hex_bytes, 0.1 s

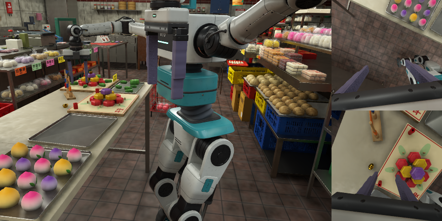R -458 323 1352, 1 100 0, 97 -1 25, 62. L -2 144 576, 0 100 0, -42 0 91, 128. Base. Camera 467, 1 34 94, 100 -2 0

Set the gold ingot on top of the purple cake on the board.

7AC6BB8237FB804967837800800800800800800000800800800
